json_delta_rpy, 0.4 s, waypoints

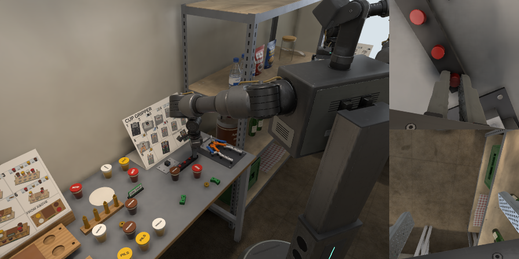R 399 -301 477, 0 0 -100, 63 78 0, 110. L 532 339 31, 0 0 -100, 99 -15 0, 13. Base. Camera -588 713 983, 79 -27 -55, -33 -95 -1

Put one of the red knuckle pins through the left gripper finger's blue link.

{"right": {"position": {"x": 0.0, "y": -0.2, "z": -0.1}}, "left": {"position": {"x": -2.5, "y": -12.6, "z": 74.9}, "grip": 0.06}}
